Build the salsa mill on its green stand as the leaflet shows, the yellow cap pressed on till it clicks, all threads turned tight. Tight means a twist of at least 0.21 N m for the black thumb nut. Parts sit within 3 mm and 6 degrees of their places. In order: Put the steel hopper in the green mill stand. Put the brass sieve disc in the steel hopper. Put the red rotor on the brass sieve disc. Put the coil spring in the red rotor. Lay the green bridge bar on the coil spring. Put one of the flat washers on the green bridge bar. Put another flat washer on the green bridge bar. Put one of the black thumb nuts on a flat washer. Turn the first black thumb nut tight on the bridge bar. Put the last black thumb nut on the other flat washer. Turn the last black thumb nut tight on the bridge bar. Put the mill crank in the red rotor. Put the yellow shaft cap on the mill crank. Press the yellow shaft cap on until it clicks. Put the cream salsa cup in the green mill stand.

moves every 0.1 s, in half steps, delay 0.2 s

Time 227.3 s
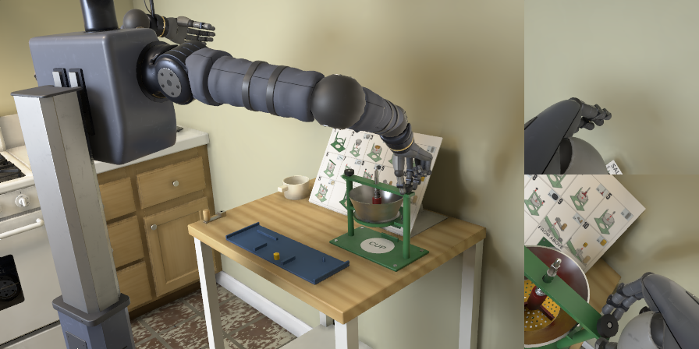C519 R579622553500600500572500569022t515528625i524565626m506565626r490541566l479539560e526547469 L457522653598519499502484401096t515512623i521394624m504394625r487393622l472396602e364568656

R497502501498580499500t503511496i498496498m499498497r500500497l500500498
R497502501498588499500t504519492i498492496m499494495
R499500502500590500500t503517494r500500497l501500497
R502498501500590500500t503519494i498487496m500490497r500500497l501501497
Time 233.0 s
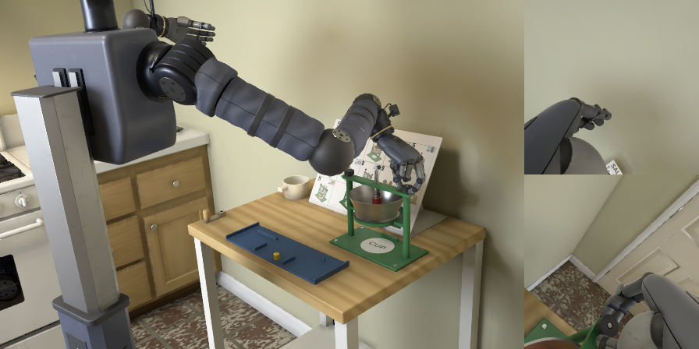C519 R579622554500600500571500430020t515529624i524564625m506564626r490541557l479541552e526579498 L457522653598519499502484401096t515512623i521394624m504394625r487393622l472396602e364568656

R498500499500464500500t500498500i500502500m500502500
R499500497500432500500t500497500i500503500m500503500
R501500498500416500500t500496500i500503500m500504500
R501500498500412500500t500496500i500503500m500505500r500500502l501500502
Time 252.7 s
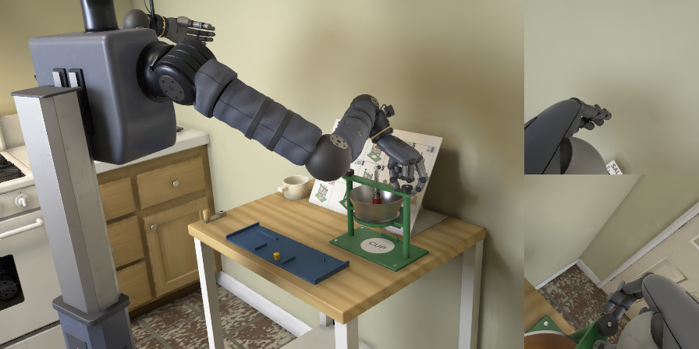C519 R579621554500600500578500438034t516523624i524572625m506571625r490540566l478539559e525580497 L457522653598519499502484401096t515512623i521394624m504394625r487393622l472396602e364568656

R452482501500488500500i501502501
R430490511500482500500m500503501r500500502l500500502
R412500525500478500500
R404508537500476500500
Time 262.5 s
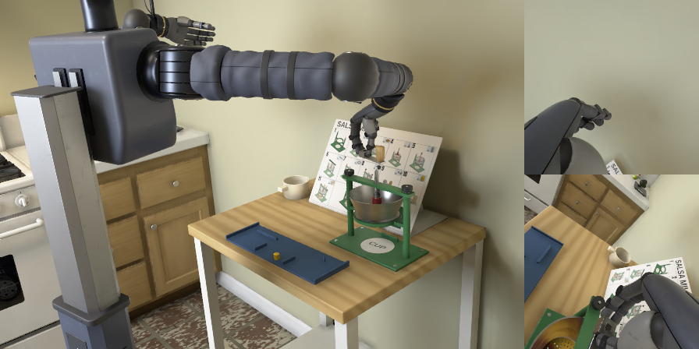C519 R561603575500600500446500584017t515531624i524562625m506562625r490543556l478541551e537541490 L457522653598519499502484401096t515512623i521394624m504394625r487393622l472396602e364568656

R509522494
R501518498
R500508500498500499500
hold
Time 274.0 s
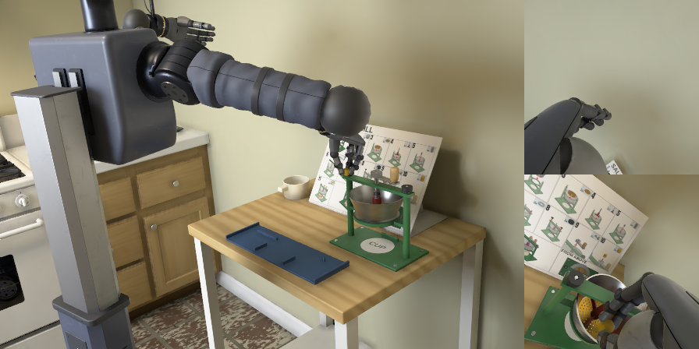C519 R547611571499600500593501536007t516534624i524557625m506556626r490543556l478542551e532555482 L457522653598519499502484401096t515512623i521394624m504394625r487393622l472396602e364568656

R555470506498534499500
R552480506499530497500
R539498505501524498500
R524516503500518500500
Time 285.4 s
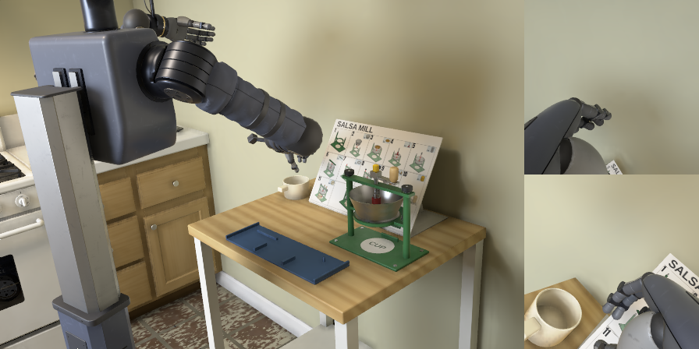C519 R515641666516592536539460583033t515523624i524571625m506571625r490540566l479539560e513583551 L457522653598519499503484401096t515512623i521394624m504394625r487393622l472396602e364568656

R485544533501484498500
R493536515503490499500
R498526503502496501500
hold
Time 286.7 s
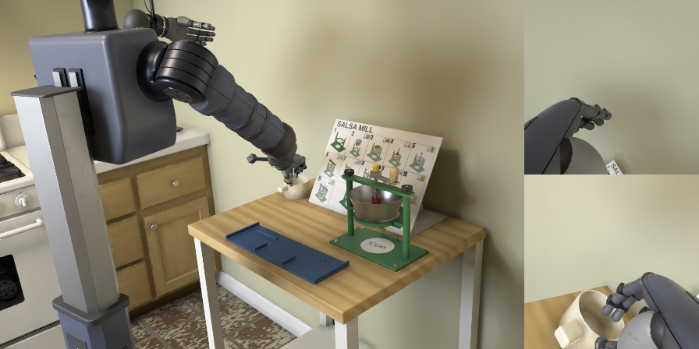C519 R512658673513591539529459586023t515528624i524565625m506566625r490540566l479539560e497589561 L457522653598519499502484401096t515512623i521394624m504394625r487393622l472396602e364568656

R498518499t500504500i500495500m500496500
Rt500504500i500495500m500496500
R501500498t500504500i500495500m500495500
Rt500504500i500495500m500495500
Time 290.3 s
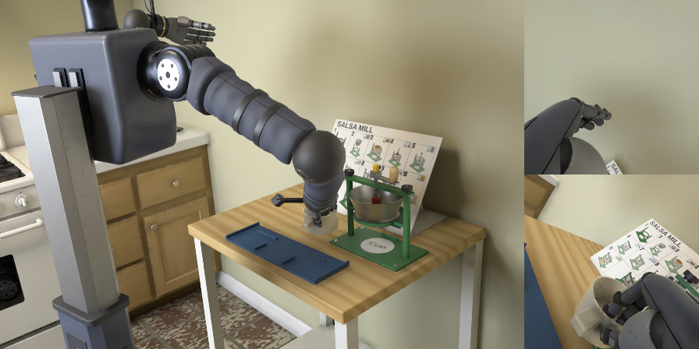C519 R525651572505592538514461591000t513538624i524552625m501553624r490543556l478542551e514572465 L457522653598519499502484401096t515512623i521394624m504394625r487393622l472396602e364568656

R517498449500498500500e423536457
R526498431500496500500
R533498412501496498500i495483491m503486492
R539500399499496497500
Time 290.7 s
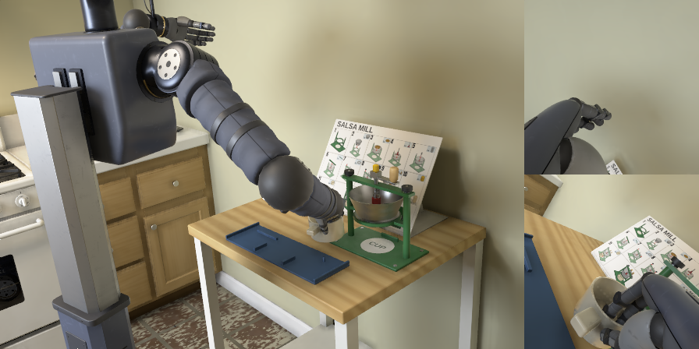C519 R529651560504592538512462592000t513538624i524552625m501553624r490543556l478542551e497579455 L457522653598519499502484401096t515512623i521394624m504394625r487393622l472396602e364568656

R541500399500496500500m502487492
R543500407500496500500t508531485i497485493m496490495
R546500418500496500500t510531485m496488494
R546498437500496500500m497486492
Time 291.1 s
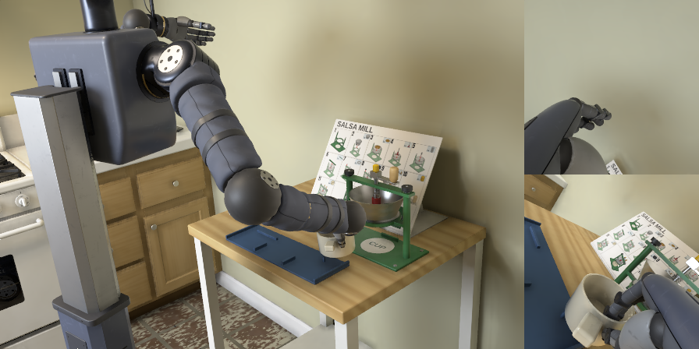C519 R538651536504593538508462592000t511540623i522551625m507555625r490543556l478542551e486580449 L457522653598519499502484401096t515512623i521394624m504394625r487393622l472396602e364568656

R544500455500496500500e509506508
R537500474
R528498489t512530485m498485491
R515498498
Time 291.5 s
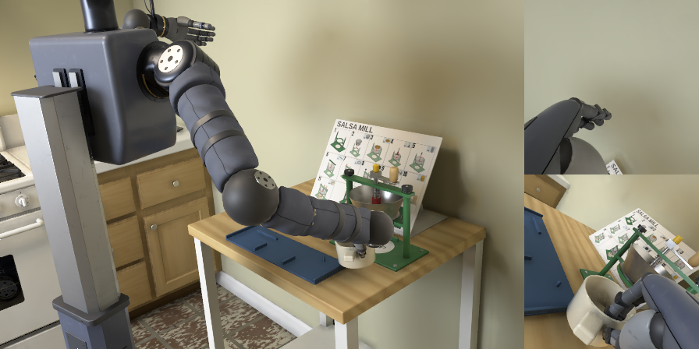C519 R546652527502593538506462592000t511541623i522552625m507555625r490543556l478542551e487581450 L457522653598519499502484401096t515512623i521394624m504394625r487393622l472396602e364568656

hold
R499498502
hold
hold
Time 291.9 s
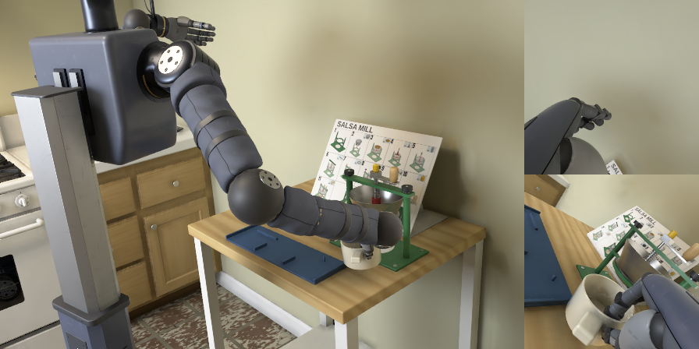C519 R548652527503593538506462592000t512540623i522551625m509554625r490543556l478542551e488581451 L457522653598519499502484401096t515512623i521394624m504394625r487393622l472396602e364568656

Rt512530485m496485491
R504502505
R513508517501500506500
R521512527501500510500t513531484m502487492
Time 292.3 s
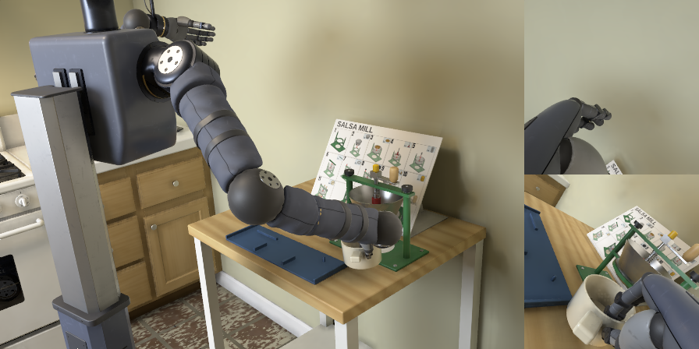C519 R549652527502593537506462592000t512540623i522553626m503553624r490543556l478542551e489581451 L457522653598519499502484401096t515512623i521394624m504394625r487393622l472396602e364568656

R524514534503500511500
R523516535501500510500
R520516536501500506500t510531484i497481491m504489494
R516514536
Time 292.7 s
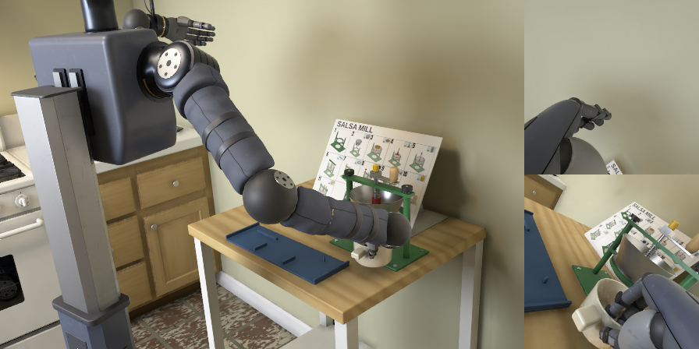C519 R553655534495592538509462592000t515539624i522554626m501552623r490543556l478542551e496584459 L457522653598519499502484401096t515512623i521394624m504394625r487393622l472396602e364568656

R510512537
R511508535500500500500t506531485i493481491
R511506532
R510504530
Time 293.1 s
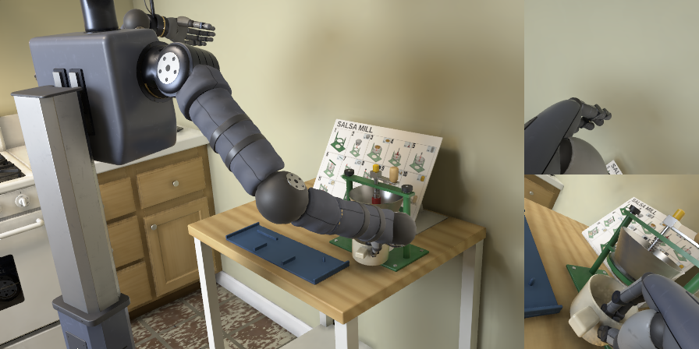C519 R556658542494592539510462592000t518540624i526552625m509553625r490543556l478542551e500588465 L457522653598519499502484401096t515512623i521394624m504394625r487393622l472396602e364568656

R509504527
R508504521
R505506515
R500506507
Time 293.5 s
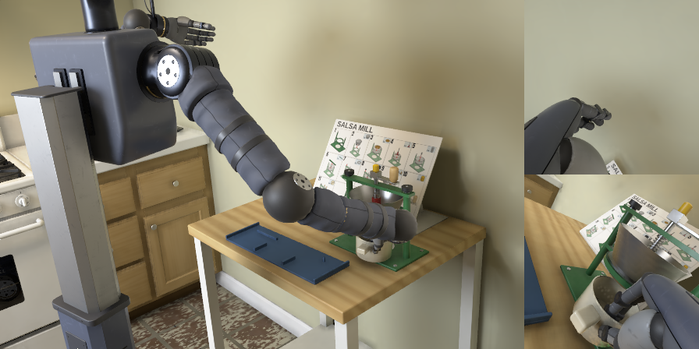C519 R559660548494592539509462592000t517540624i523554626m509553625r490543556l478542551e503589470 L457522653598519499502484401096t515512623i521394624m504394625r487393622l472396602e364568656

hold
hold
R500502500t504524489i497485493m496489494
Rt502510497i499494498m498496498
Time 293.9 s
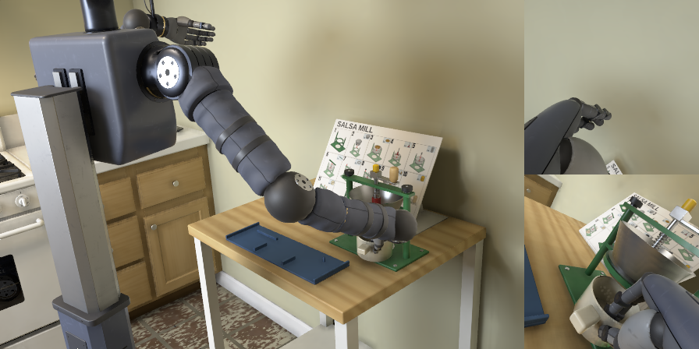C519 R559661549494592539509462592000t517540624i523554626m509553625r490543556l478542551e503590471 L457522653598519499502484401096t515512623i521394624m504394625r487393622l472396602e364568656

Rt500499500i500501500m501500500
Rt501498500i500502500m502501500
Rt501497500i500503500m501503500
Rt501496500i500503500m501503499
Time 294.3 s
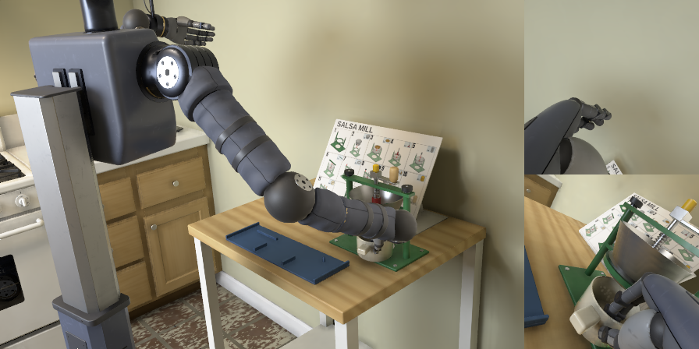C519 R559661549494592539509462592002t516539624i523556626m509555625r490543556l478542551e503590471 L457522653598519499502484401096t515512623i521394624m504394625r487393622l472396602e364568656

Rt499491500i500509499m500509499r500500503l500500502
Rt499494500i500507499m499507500r500499504l501498505
Rt498496500i500504499r500496505l501497506
Rr500498505l500498503
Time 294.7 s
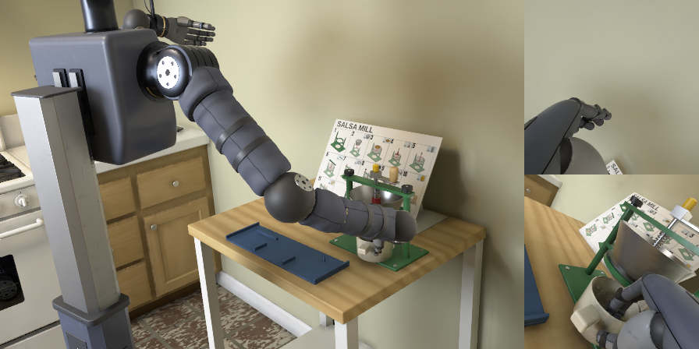C519 R558661548494592539509462592017t516531624i523564625m508561624r490542559l478541554e503590471 L457522653598519499502484401096t515512623i521394624m504394625r487393622l472396602e364568656

Rm499503501r500500504l500500502
Ri501500500m498504501r500501503l500500502
Rr500500502
Rm498504501r500500502
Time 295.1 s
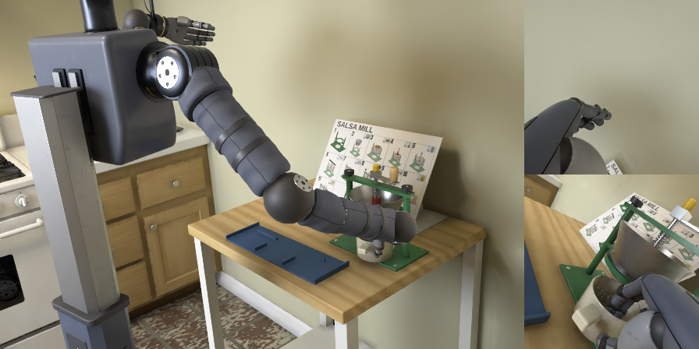C519 R558661548494592539509462592017t515531624i524563625m507562625r490541564l478540557e503591471 L457522653598519499502484401096t515512623i521394624m504394625r487393622l472396602e364568656

Rr500500502l501500501
R502496504t500496500i500503500m499508501r500500501
R502482501t500488500i500512500m499518500
R500464496t500485500i500514500m499522500l500499501
R499458497498496496500m499523499
R496466500495492490500m500518499e502478478
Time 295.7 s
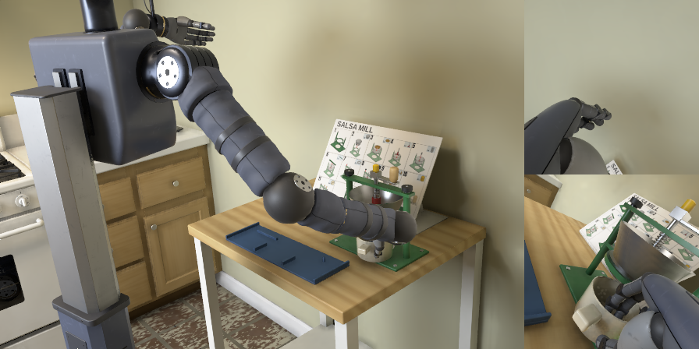C519 R558659547494592539510462592031t515524624i524570625m505569625r490541566l479540559e503588468 L457522653598519499502484401096t515512623i521394624m504394625r487393622l472396602e364568656

R491474504493488481500
R487482506490482475500m500513500
R486486508489478472500m501512501
R484488507492478471500m501509501
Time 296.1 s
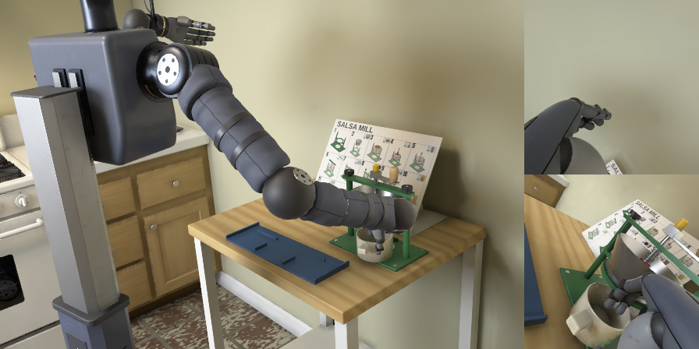C519 R558653545501594534500466594049t515515624i524578625m504581624r490541566l479539560e503584463 L457522652598519499502484401096t515512623i521394624m504394625r487393622l472396602e364568656

R481488507493478470500m501506501
R482492503493476470500m501501500
R485494498495476471500m501494500
R487496494499478471500m501490500
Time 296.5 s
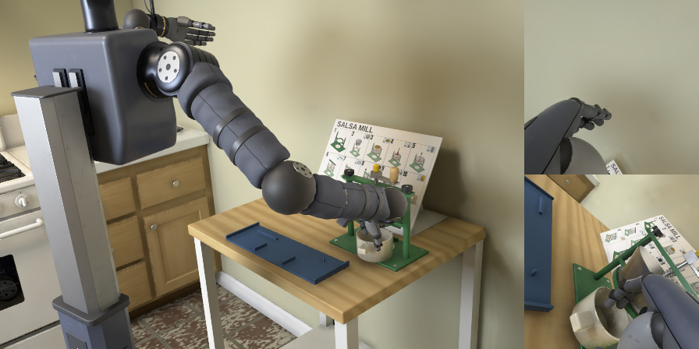C519 R555651546517594530478474594054t515515624i524578625m505590625r490541566l479539560e502580460 L457522653598519499503484401096t515512623i521394624m504394625r487393622l472396602e364568656

R485498493501478472500m500491500
R484498495501478472500m500494500
R486498496503478472500
R483500497505478473500
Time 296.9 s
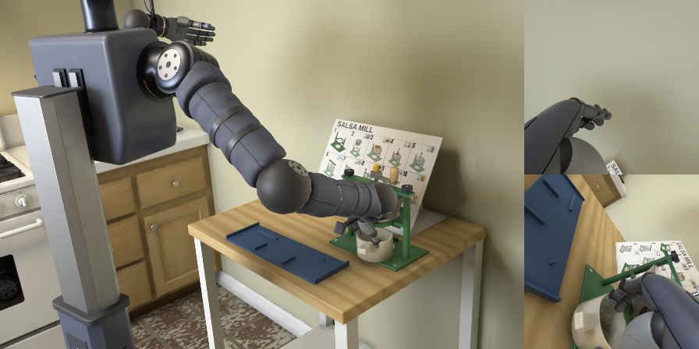C519 R552651545532589533457482589049t515515624i524578625m506580625r490541566l479539560e499580457 L457522653598519499502484401096t515512623i521394624m504394625r487393622l472396602e364568656

R484500495505478473500
R485500493507476474500
R487502494509476475500
R489504495509476475500
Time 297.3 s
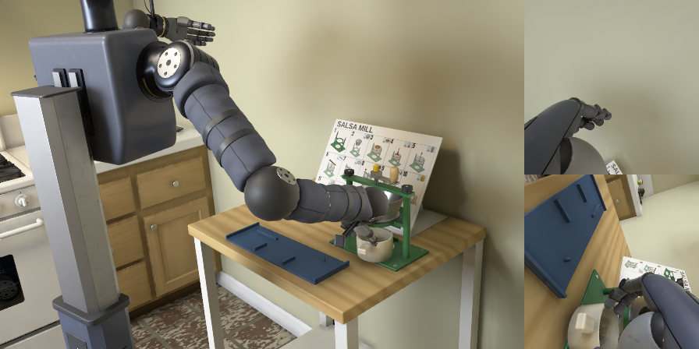C519 R549650544544578544438491578049t515515624i524578625m506579625r490541566l479539560e493583455 L457522653598519499502484401096t515512623i521394624m504394625r487393622l472396602e364568656

R489506495510476476500
R492506498512476477500
R497512501509482482500
R501516503506490490500
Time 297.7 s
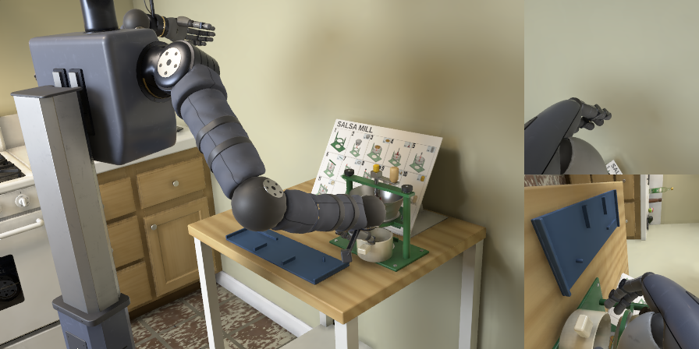C519 R547651544548565559424498565049t515515624i524578625m506579625r490541566l479539560e487588456 L457522653598519499502484401096t515512623i521394624m504394625r487393622l472396602e364568656

R501512503502496497500
hold
hold
hold
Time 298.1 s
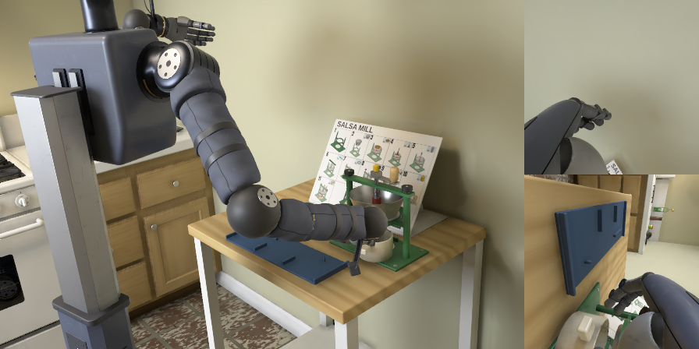C519 R547653545548561562421500561049t515515624i524578625m506579625r490541566l479539560e487590458 L457522653598519499502484401096t515512623i521394624m504394625r487393622l472396602e364568656

R505512503500498500500t500504500i500495500m500495500
R512526507500496500500
R513530510t500504500m500495500
R508528510t500504500i500495500m500495500
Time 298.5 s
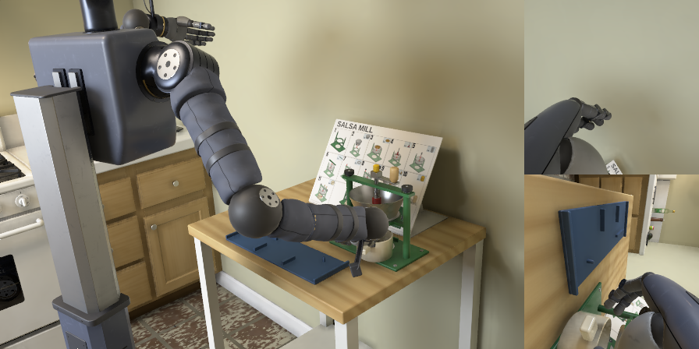C519 R548655545547561563420500560043t515517624i524574625m506575625r490541566l479539560e488592461 L457522653598519499502484401096t515512623i521394624m504394625r487393622l472396602e364568656

R505522508t500504500m500495500
R502514504500498500500t500504500i500496500m500495500
R502506501t500504500i500496500m500495500
R502502501t500504500i500496500m500495500
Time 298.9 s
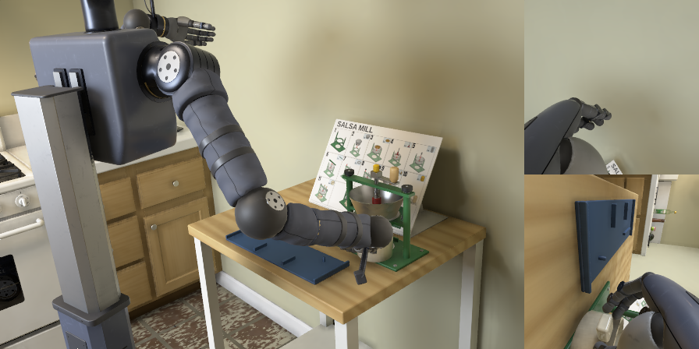C519 R549660547547561564419500559033t515522624i524570625m506569625r490541566l479539560e490594465 L457522653598519499502484401096t515512623i521394624m504394625r487393622l472396602e364568656

Rt500504500i500496500m500495500
Rt500504500i500496500m500495500
Rt500504500i500496500m500495500
Rt500501500i500496500m500501500
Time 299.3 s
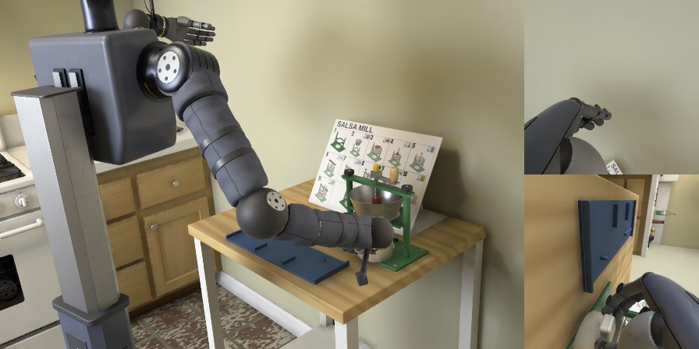C519 R550661547546561564419500559023t515526624i524564625m506563626r490541566l479539560e490595465 L457522653598519499502484401096t515512623i521394624m504394625r487393622l472396602e364568656

Rt500499500i500495500
Rt500502499i499500500m500498499
R499500502500502500500t501511498i499497499m500494498r500500499l500501499
R494500513500510500500t502519495i498494498m500490497r500500497l501500497
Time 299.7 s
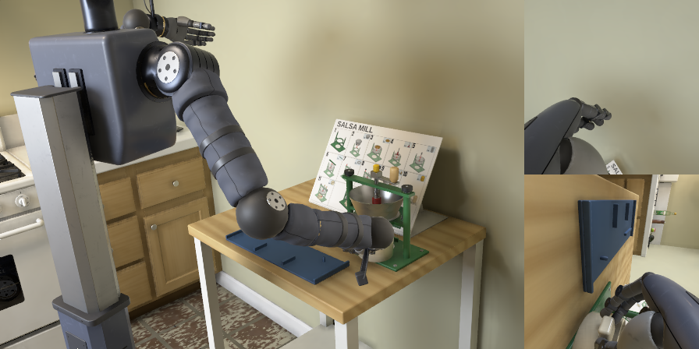C519 R550661547547561564419500559023t515525624i524562626m506563625r490541566l479539560e490595465 L457522653598519499502484401096t515512623i521394624m504394625r487393622l472396602e364568656

R490500524500516500500t502522494i499491497m500490496e477512500
R487500529500520500500r500500497l501501497
R486500531500520500500i499490497m499490496r500500497l501501497
R488500530500520500500t501520494
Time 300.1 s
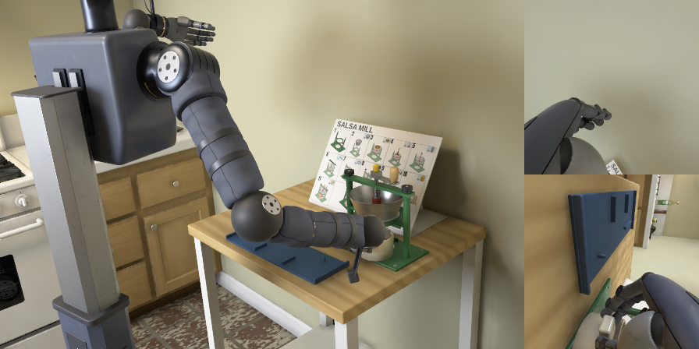C519 R548661551553562558426500567019t516528624i524562625m507562625r490541563l479539557e486596465 L457522653598519499502484401096t515512623i521394624m504394625r487393622l472396602e364568656

R491502530500518500500r500500497l500500498
R498502529500516500500
R504502528500512500500r500501497l500500498
R510500525500508500500
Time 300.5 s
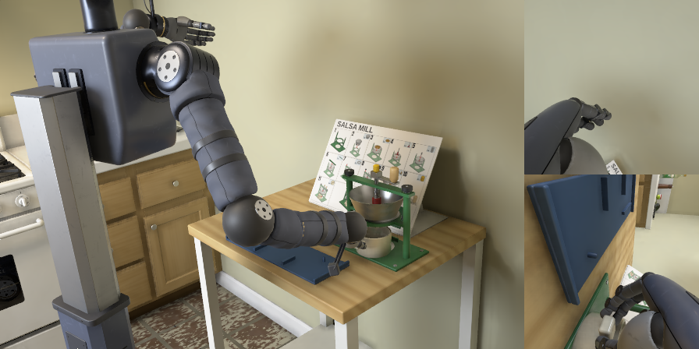C519 R547661558561562550437500578019t515528624i524562625m506562625r490541559l479540554e484598465 L457522653598519499502484401096t515512623i521394624m504394625r487393622l472396602e364568656

R513500520
R517500515r499501498l500501499
R514500511
hold
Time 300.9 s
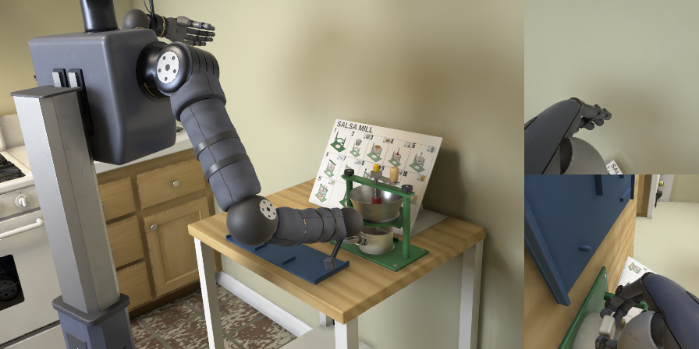C519 R550661562562562548439500579019t515528624i524562625m506562625r490542557l479540552e486599468 L457522653598519499502484401096t515512623i521394624m504394625r487393622l472396602e364568656

Rr500501499l500501499
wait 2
Rt501510497i499495498m500495498
Rt499500500i500499500m500499500r500499500l500499501
Rt500499500i500502500m500502500
Rt500498500i500503500m500503500
